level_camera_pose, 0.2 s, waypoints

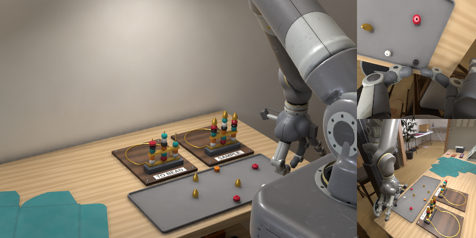R 328 732 1275, 4 100 3, 67 -5 74, 17, tips 0 -21 158, 30 124 157, 0 19 160, -30 122 159. Camera 782, 1 42 91, 100 -3 0
R582683569504600503567495574017t500500500i500500500m500500500r500500500

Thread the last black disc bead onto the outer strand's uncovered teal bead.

R582686569504600504570495571017r500504496
